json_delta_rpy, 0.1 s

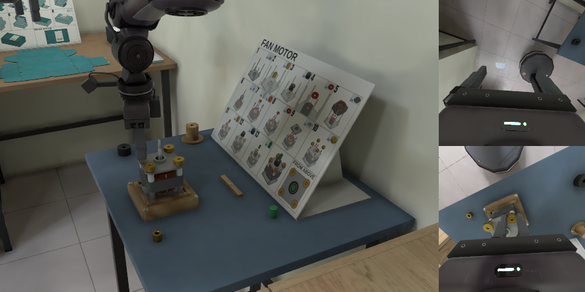R 395 -123 112, 0 0 -100, 55 84 0, 21. L 401 425 309, 0 0 -100, 0 -100 0, 110. Base. Camera -24 -851 546, 58 67 -46, 76 -66 0

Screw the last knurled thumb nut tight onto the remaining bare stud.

{"right": {"rotation": {"roll": 0.0, "pitch": 0.0, "yaw": -11.2}, "grip": 0.00}}
